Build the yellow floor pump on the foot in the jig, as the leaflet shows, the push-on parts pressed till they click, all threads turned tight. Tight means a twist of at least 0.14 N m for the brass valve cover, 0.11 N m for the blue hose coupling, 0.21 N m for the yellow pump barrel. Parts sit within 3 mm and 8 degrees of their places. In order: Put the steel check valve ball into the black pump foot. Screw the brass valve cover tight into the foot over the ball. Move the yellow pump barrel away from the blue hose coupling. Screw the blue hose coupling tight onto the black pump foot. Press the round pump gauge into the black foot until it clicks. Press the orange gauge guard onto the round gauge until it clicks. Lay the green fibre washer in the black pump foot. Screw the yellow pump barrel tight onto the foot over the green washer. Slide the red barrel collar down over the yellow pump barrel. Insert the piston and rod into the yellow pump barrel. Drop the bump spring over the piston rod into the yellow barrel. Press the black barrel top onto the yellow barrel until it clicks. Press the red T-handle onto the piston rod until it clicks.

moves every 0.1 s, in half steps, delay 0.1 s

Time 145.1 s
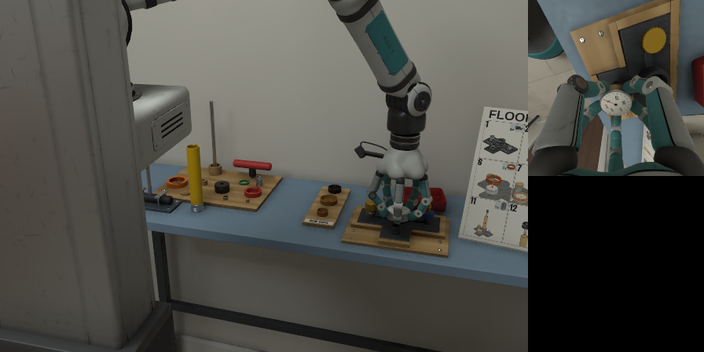C522 R568633515500600500600500502043t500470646i528492646m517524646r483524646l472491646e508495481

hold
hold
R496500500500502500500
R495504502
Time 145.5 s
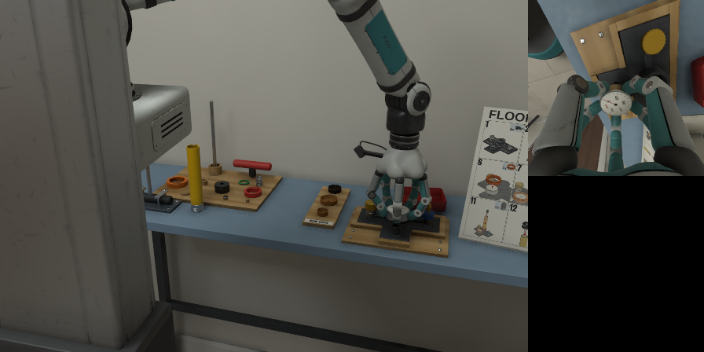C522 R568633515500600500600500502043t500470646i528492646m517524646r483524646l472491646e508495481

R495506502500502500500
R496506500
R498506499
R498506499
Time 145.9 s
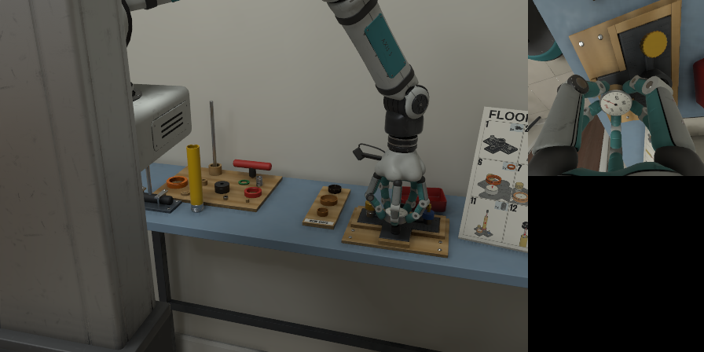C522 R567635515499600500600501500043t500470646i528492646m517524646r483524646l472491646e508496481

R498508499
R498508499
R496508498
R496496498
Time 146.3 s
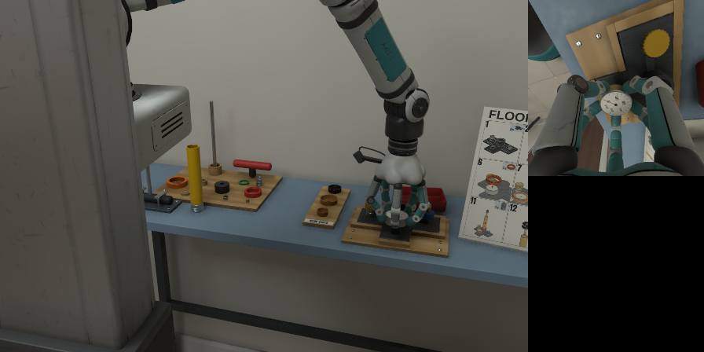C522 R568636515500600500600500500043t500471646i528492646m517524646r483524646l472491646e509497481

Ri476506488m483481488r514480488
hold
hold
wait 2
R498492499
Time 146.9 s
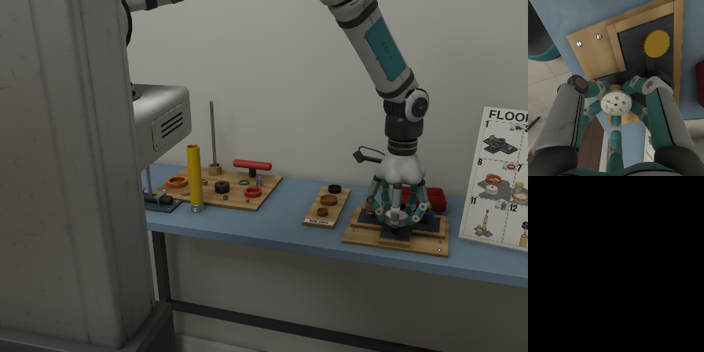C522 R567636515499600500600501500043t500471646i528492646m517524646r483524646l472491646e509497481

R496486498
R496484498
R498486499
R500490500
